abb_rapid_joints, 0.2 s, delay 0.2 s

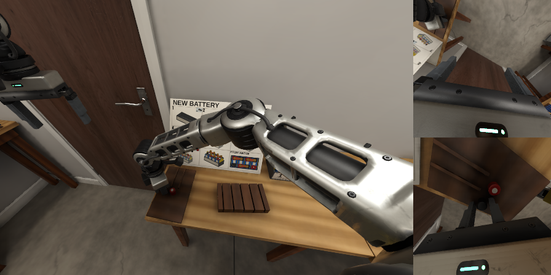R joints 83 -14 -120 61 -81 62 144, 415 109 29, 0 0 -100, -93 -37 0, 31. L joints 107 53 -94 83 -81 101 -149, 490 320 322, 0 0 -100, 0 100 0, 110. Torso joints 460. Base. Camera 122 -14 539, 73 -13 -67, -17 -98 0
T_ROB_R: MoveAbsJ [83.5,-14.3,-120.5,61.3,-81.2,61.9,143.6], vmax, fine, tool0;
T_ROB_R: g_MoveTo 30.7;
T_ROB_L: MoveAbsJ [107.4,52.7,-93.8,82.9,-80.7,101.2,-149.2], vmax, fine, tool0;
T_ROB_L: g_MoveTo 110.0;
Set_torso [460.1];
Set_base [0.0,0.0,0.0];

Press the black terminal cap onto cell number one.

T_ROB_R: MoveAbsJ [82.0,-14.1,-119.3,60.6,-83.2,62.5,143.5], vmax, fine, tool0;
Set_base [0.1,0.0,0.0];
